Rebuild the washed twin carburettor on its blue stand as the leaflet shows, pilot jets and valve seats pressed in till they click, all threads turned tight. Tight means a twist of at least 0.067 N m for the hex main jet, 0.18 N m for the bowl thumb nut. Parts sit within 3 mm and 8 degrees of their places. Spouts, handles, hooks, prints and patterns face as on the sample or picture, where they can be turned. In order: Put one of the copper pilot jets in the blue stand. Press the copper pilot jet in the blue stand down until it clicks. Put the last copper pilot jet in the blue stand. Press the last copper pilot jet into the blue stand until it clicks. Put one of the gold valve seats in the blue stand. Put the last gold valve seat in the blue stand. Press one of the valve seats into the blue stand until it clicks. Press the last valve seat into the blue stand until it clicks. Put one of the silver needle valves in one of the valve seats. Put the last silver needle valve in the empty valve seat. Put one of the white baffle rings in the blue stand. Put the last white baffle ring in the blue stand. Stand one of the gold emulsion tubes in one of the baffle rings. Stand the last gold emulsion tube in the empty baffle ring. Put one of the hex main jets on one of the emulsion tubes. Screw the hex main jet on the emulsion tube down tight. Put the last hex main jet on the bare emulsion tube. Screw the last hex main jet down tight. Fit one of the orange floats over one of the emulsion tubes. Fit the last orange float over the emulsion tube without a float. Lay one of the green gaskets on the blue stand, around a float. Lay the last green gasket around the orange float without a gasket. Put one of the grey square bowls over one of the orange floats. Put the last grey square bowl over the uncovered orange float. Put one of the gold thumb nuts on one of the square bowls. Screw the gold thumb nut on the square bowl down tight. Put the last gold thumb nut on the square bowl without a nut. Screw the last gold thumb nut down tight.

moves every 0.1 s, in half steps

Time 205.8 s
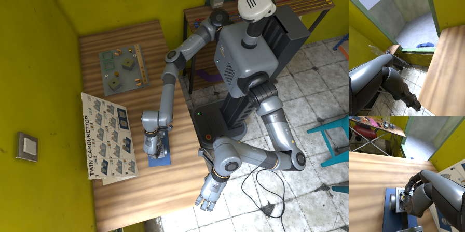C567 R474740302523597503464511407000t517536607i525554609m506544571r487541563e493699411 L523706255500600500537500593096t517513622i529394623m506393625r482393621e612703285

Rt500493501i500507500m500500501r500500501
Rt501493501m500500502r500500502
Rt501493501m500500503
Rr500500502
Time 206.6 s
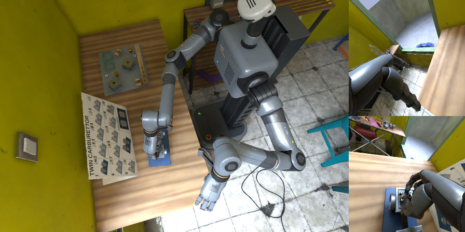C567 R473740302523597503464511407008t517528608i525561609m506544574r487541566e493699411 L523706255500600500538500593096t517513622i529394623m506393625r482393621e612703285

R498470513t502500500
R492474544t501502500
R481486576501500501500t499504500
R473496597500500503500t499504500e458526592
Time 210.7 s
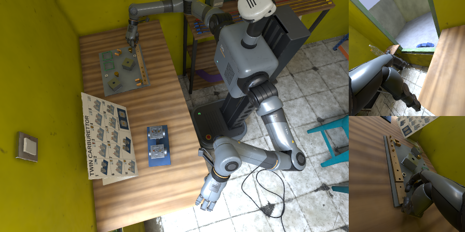C567 R421760494501600499460500408004t517532608i525561609m506544574r487541566e515702516 L523706255500600500537500593096t517513622i529394623m506393625r482393621e612703285

R500516500
R500510500
hold
R500500500
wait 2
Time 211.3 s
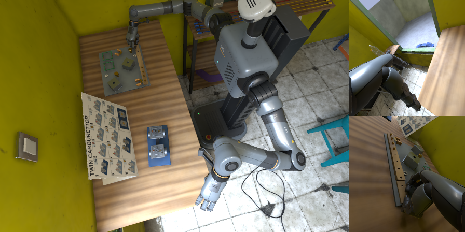C567 R421762493501600499460499408004t517532608i525561609m506544574r487541566e515703516 L523706255500600500537500593096t517513622i529394623m506393625r482393621e612703285

Rt500503500i500495500
hold
Rt500504500i500495500
Rt500504500i500495500
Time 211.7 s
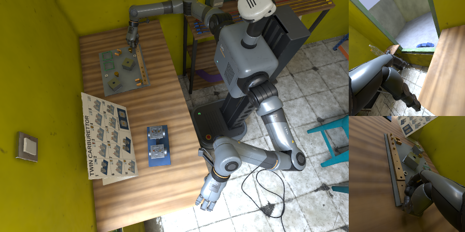C567 R421762493501600499460499408000t517535608i525555609m506544574r487541566e515703516 L523706255500600500537500593096t517513622i529394623m506393625r482393621e612703285

Ri500495500
Rt500504499
Rt500500499i500499499
Rt500501499i500499499m500500499r500500499
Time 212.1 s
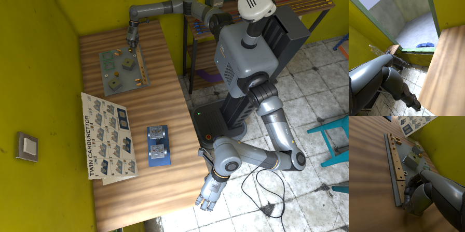C567 R421762494501600499460499408000t517537608i524552609m506544574r487541566e515703516 L523706255500600500537500593096t517513622i529394623m506393625r482393621e612703285

Rm500500498r500500498
Ri500498499
Rm500500498r500500498
Rt501502499
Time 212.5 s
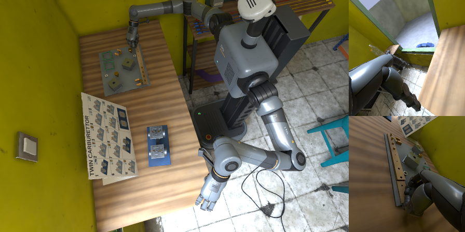C567 R421762494501600499460499408000t517537608i524552609m506544572r487541564e515703516 L523706255500600500537500593096t517513622i529394623m506393625r482393621e612703285

R500498500
R500496500
R500494500
R500486500
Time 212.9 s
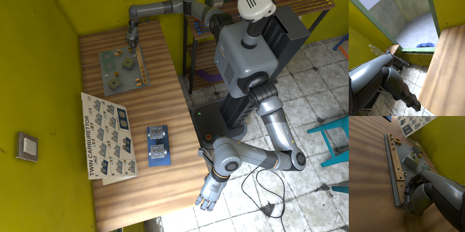C567 R421761494501600499460499408000t517537608i524552609m506544572r487541563e515703516 L523706255500600500537500593096t517513622i529394623m506393625r482393621e612703285

R500474500
R503464489
R509458469
R516460447500500497500
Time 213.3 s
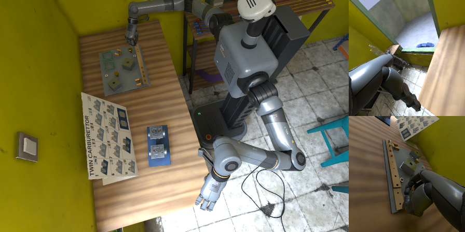C567 R422754491501600499460500408000t517537608i524552609m506544572r487541563e516699518 L523706255500600500537500593096t517513622i529394623m506393625r482393621e612703285

R522468424500500494500
R526474405500500494500
R530482395500498494500e504486504
R532484388500498494500e493490498
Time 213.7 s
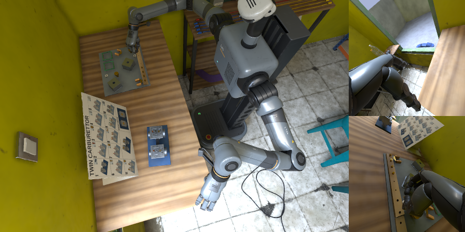C567 R429748468505600500460502408000t517537608i524552609m506544572r487541563e517696519 L523706255500600500537500593096t517513622i529394623m506393625r482393621e612703285

R533484384499500496500e489498494
R533484381499500496500e481504488
R535486382499500493500
R535486382499500493500
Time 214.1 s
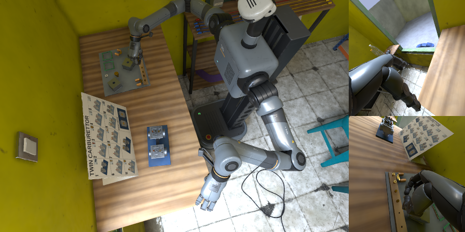C567 R436744442510600501461504408000t517537608i524552609m506544572r487541563e513697516 L524706255500600500537500593096t517513622i529394623m506393625r482393621e612703285

R533486381500500494500
R533486381500500494500
R533486381499498496500
R535486382499498496500
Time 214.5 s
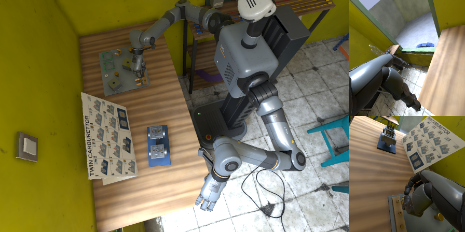C567 R444741416513599501462506408000t517537608i524552609m506544572r487541563e504702508 L523706255500600500537500593096t517513622i529394623m506393625r482393621e612703285

R535484379500500494500
R533484381500500494500
R535484379500500494500
R535486379499500496500
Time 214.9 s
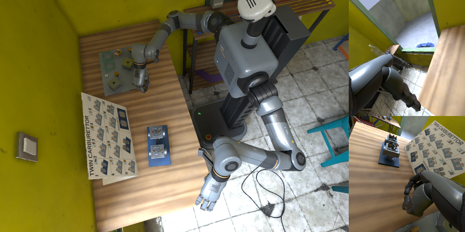C567 R452737389518598502462509408000t517537608i524552609m506544572r487541563e492707492 L523706255500600500537500593096t517513622i529394623m506393625r482393621e612703285

R533486381499500496500
R533484384500500494500
R532484382500500494500e466494406
R533484381499500496500
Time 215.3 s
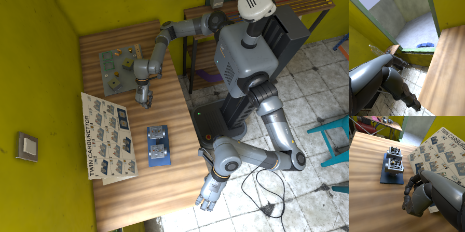C567 R459734367522598503463511408000t517537608i524552609m506544572r487541563e483708471 L523706255500600500537500593096t517513622i529394623m506393625r482393621e612703285

R535486382499500496500
R533488386499500496500
R529490393499500496500
R526496402499500496500
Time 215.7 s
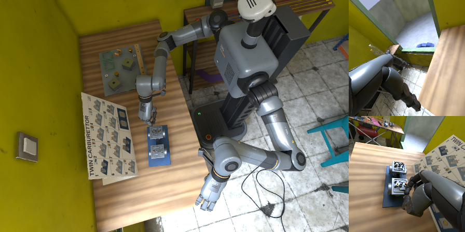C567 R467732339526597504464513408000t517537608i524552609m506544572r487541563e480705449 L523706255500600500537500593096t517513622i529394623m506393625r482393621e612703285

R524504414499500496500
R516514441
R505526470
R500524492
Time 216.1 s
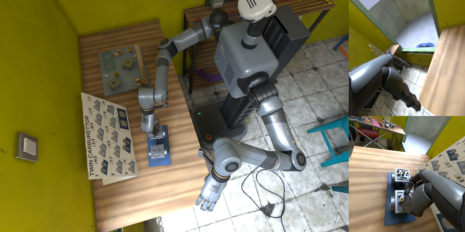C567 R470735327527596504464514408000t517537608i524552609m506544572r487541563e482705436 L524707255500600500537500593096t517513622i529394623m506393625r482393621e612703285

R499514501
hold
hold
hold
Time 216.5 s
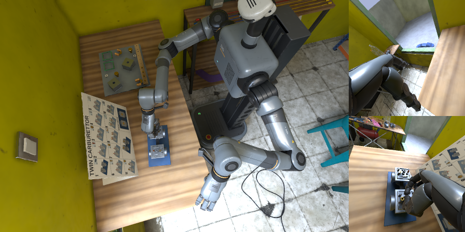C567 R470736328527596503464513408000t517537608i524552609m506544572r487541563e483706436 L523706255500600500537500593096t517513622i529394623m506393625r482393621e612703285

hold
hold
R500502500500500497500
R500506500
R500508500500500497500
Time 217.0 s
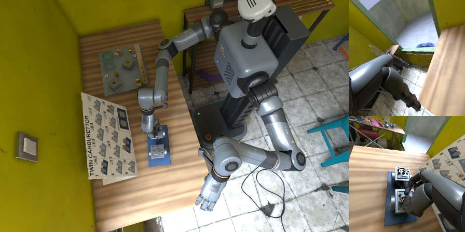C567 R470737328529596503464514408000t517537608i524552609m506544572r487541563e483706436 L523706255500600500537500593096t517513622i529394623m506393625r482393621e612703285

R501510501
R501510501
R500508500
R500506500
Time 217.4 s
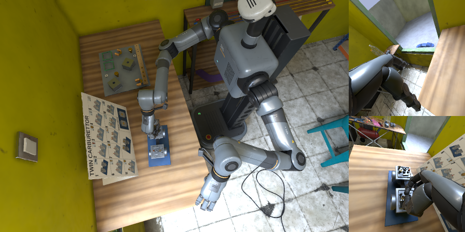C567 R470739328529596503464514408000t517537608i524552609m506544572r487541563e483707436 L523706255500600500537500593096t517513622i529394623m506393625r482393621e612703285

R500506500
hold
Rt500501500i500498499m500500499
hold
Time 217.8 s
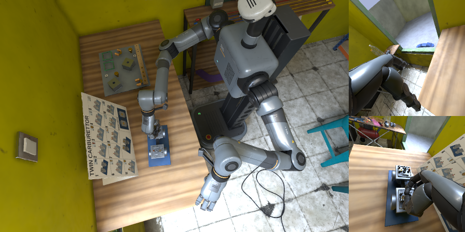C567 R470740328529596503464514408000t517537608i524552609m506544571r487541563e483707436 L523706255500600500537500593096t517513622i529394623m506393625r482393621e612703285

R500500500
hold
hold
Rt500501500
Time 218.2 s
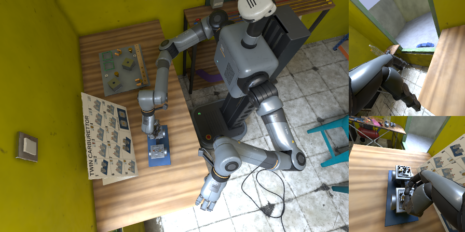C567 R470740328529596503464514408000t517537608i524552609m506544571r487541563e483707436 L523706255500600500537500593096t517513622i529394623m506393625r482393621e612703285

Rt500501500i500501500
Rt500499500
Rt500498500i500502500
Rt500497500i500503500
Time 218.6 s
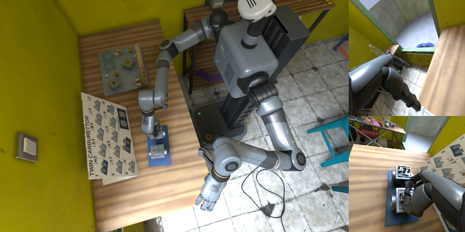C567 R470740327529596503464514408000t517536608i524553609m506544571r487541563e483707436 L523706255500600500537500593096t517513622i529394623m506393625r482393621e612703285

Rt500496500i500504500
Rt500493500i501507500m500500502r500500501
Rt500493500m500500503r500500502
Rm500500503r500500503
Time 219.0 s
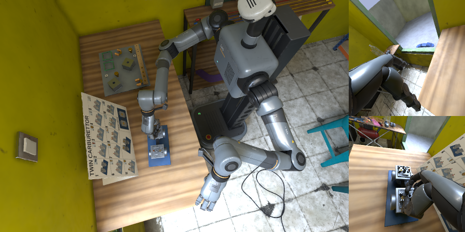C567 R470740327529596503464514408006t517530607i525560609m506544573r487541565e483707436 L523706255500600500537500593096t517513622i529394623m506393625r482393621e612703285

Rt500496500m500500502
Rt501498500
Rm500500501
R501492501t501500500
R503482500500500506500t501501500
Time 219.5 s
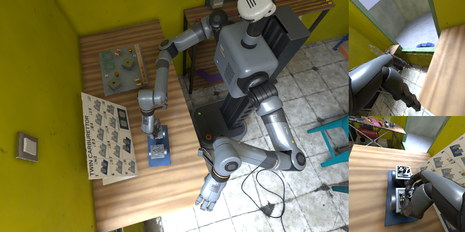C567 R470739328529596503464514408008t517528607i525560609m506544575r487541566e483707436 L523706255500600500537500593096t517513622i529394623m506393625r482393621e612703285

R504466499498500518500
R506454500496500534500t500503500
R506456503496500537500t500504500e488478517
R506468503496500531500
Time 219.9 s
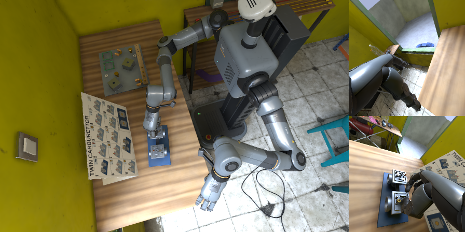C567 R470730328506600500462503407005t518531607i525560609m506544575r487541566e481704439 L524706255500600500537500593096t517513622i529394623m506393625r482393621e612703285

R503480500498500521500
hold
hold
hold
hold
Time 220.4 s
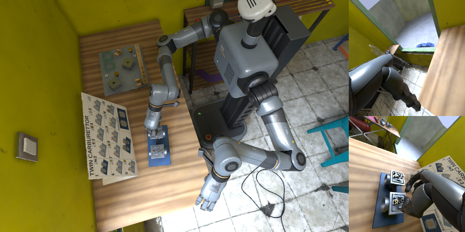C567 R470729327500600500462500408003t518532607i525560609m506544575r487541566e481702439 L523706255500600500537500593096t517513622i529394623m506393625r482393621e612703285

hold
R490502512500502500500t500493500i501507500
R477506528500506500500
R456512550500512500500
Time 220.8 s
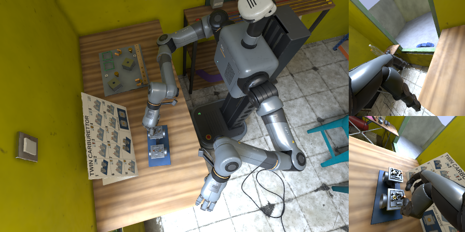C567 R467730331500600500459500409012t518526607i526567609m506544575r487541566e481703442 L524707255500600500537500593096t517513622i529394623m506393625r482393621e612703285

R438516569500518500500
R427518583501520499500
R424520588501522499500
R422520590500522500500
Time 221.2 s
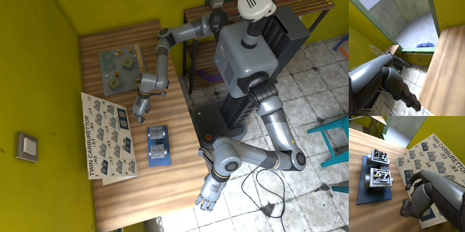C567 R451734349501600500445500416014t518525607i526567609m506544575r487541566e480706456 L523706255500600500538500593096t517513622i529394623m506393625r482393621e612703285

R419522590500522500500e505502567
R419520590500522500500e507498562
R422520590500522500500e510500554
R422520590500522500500e511500550
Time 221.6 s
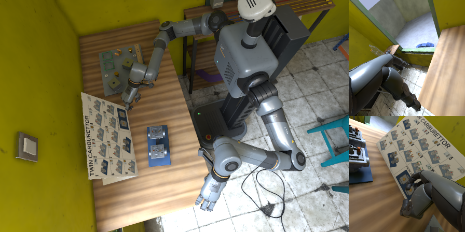C567 R435738366501600499433500425014t518525607i526567609m506544575r487541566e482706469 L523706255500600500538500593096t517513622i529394623m506393625r482393621e612703285

R419520590501522501500
R421522588501522501500
R421520588500522500500
R422520590500522500500
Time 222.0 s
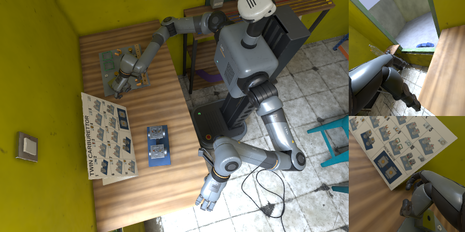C567 R416743388501600499421500439014t518525607i526567609m506544575r487541566e485706478 L523706255500600500537500593096t517513622i529394623m506393625r482393621e612703285

R421520591500522500500
R421520591500522500500
R421518588501522501500e501490510
R424520585501522501500e497490503
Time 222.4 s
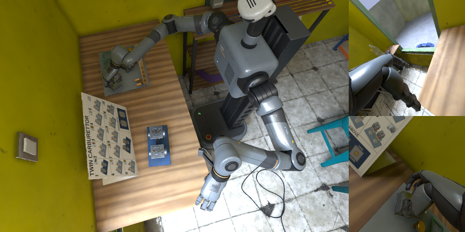C567 R398748408501600500412501453014t518525607i526567609m506544575r487541566e486705481 L523706255500600500537500593096t517513622i529394623m506393625r482393621e612703285

R425520584500522500500
R428520581499520501500
R434522576500518503500
R443526565501516501500
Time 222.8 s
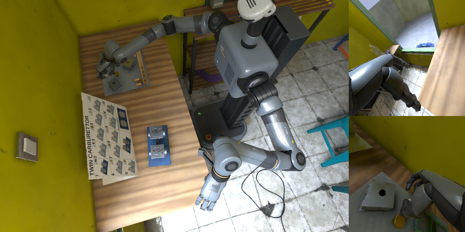C567 R383753425501600499406501467014t518525607i526567609m506544575r487541566e484704479 L523706255500600500537500593096t517513622i529394623m506393625r482393621e612703285

R453528552501514501500
R472530532501508501500
R488528514501504501500
R496518501
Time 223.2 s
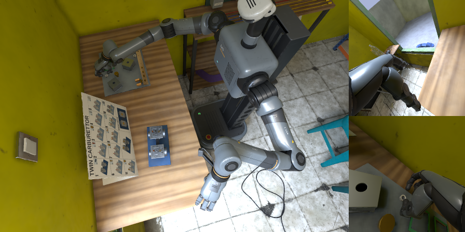C567 R377760431501600500404501472014t518525607i526567609m506544575r487541566e483705474 L523706255500600500537500593096t517513622i529394623m506393625r482393621e612703285

R500506500
hold
hold
hold
R500508500
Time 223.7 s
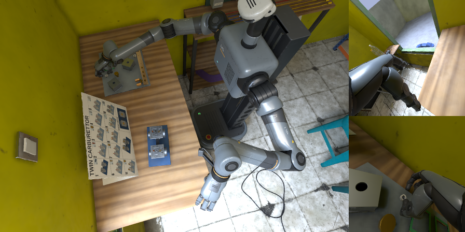C567 R377760431501600500404501472014t518525607i526567609m506544575r487541566e483705474 L523706255500600500537500593096t517513622i529394623m506393625r482393621e612703285

R499514501
R499516501
R500514500
hold
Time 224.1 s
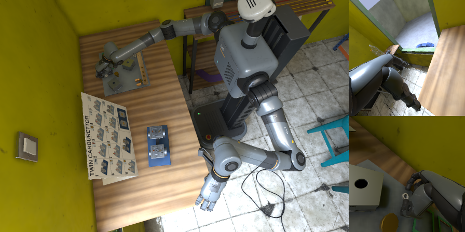C567 R377763431501600500404501472014t518525607i526567609m506544575r487541566e483706473 L523706255500600500537500593096t517513622i529394623m506393625r482393621e612703285

R500502500
R500500500
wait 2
Rt500505500i500495500
hold
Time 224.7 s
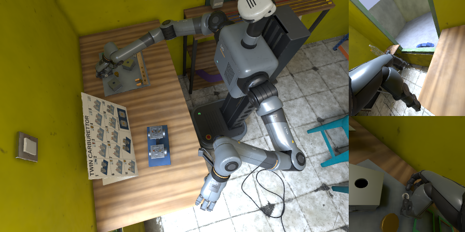C567 R377763431501600500404501472010t518527607i526565609m506544575r487541566e483707472 L523706255500600500537500593096t517513622i529394623m506393625r482393621e612703285

Ri500495500
Ri500495500
Ri500495500
Rt499501500i499495500
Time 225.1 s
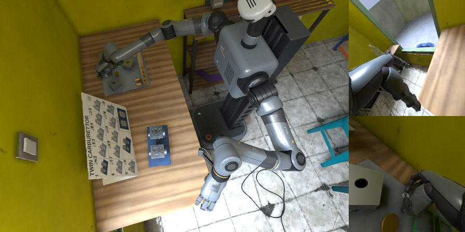C567 R377763431501600500404501472005t518530607i525559609m506544575r487541566e483707472 L523706255500600500537500593096t517513622i529394623m506393625r482393621e612703285

Rt499498500i500499500
Rt500501499i500498498m500500499r500500499
Rt501502499m500500497r500500497
Rt501503499i500497499
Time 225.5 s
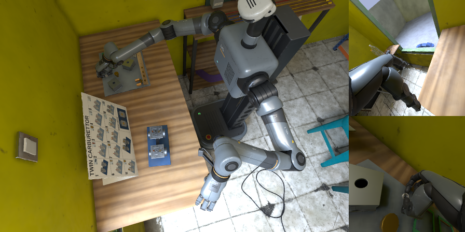C567 R377763431501600500404501472005t517530607i525558608m506544574r487541565e483707472 L523706255500600500537500593096t517513622i529394623m506393625r482393621e612703285

Rm500500497r500500497
Rm500500497r500500497
Rt500503499m500500497
Rm500500497r500501498
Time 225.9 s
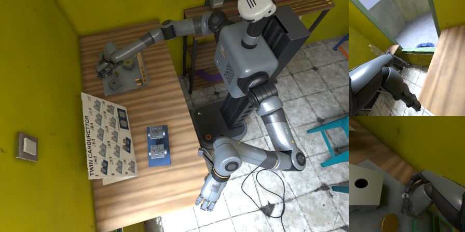C567 R377763431501600500404501472004t517530607i525558609m506544570r487541562e483707472 L523706255500600500537500593096t517513622i529394623m506393625r482393621e612703285

hold
R500492500
R500478500
R507462493500498500500
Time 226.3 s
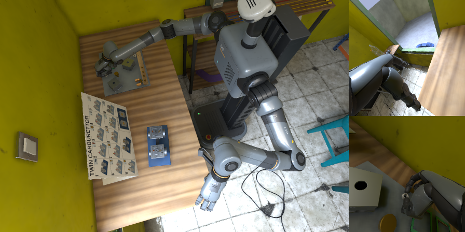C567 R377761431501600500404501472004t517530607i525558609m506544568r487542560e483706473 L523706255500600500537500593096t517513622i529394623m506393625r482393621e612703285

R519454479500494500500
R535454461500488500500e506486530
R551462444500484500500e508490531
R564472431500480500500
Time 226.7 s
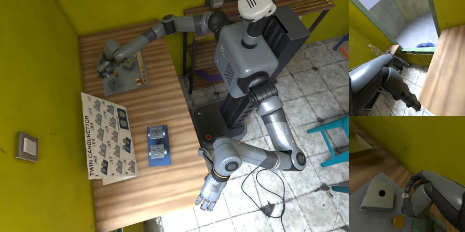C567 R386751421500600500407500463004t517530607i525558609m506544568r487542560e484704479 L523706255500600500537500593096t517513622i529394623m506393625r482393621e612703285

R573478420499476499500
R578478413499474499500
R582482409501472499500
R586482405501472499500
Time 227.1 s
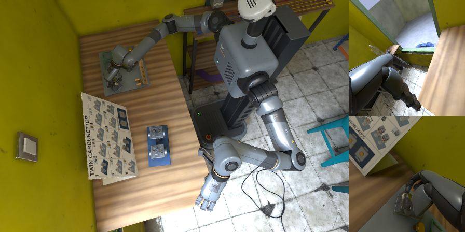C567 R404746402500600500416500445004t517530607i525558609m506544568r487542560e486705482 L523706255500600500537500593096t517513622i529394623m506393625r482393621e612703285

R586482405499472499500e496502490
R585482406499472499500e495500486
R586482405499470499500e492502477
R586482405499470499500e490504469
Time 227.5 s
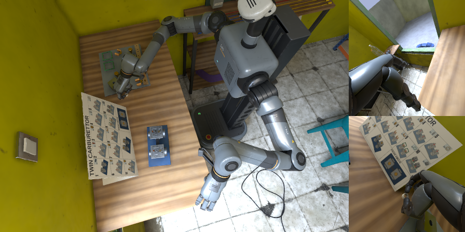C567 R423742382500600500430500428004t517530607i525558609m506544568r487542560e485706479 L523706255500600500537500593096t517513622i529394623m506393625r482393621e612703285

R582482406500472500500e487502460
R581482402500472500500e486500450
R577482398500472500500e485498440
R574482395499472499500
